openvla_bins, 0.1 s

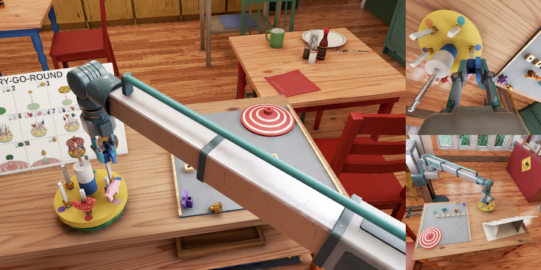R -259 50 948, 1 77 64, 78 -41 48, 24. Base. Camera 1649, -1 -78 -63

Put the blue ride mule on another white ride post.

128 128 128 128 128 128 37 128 128 128
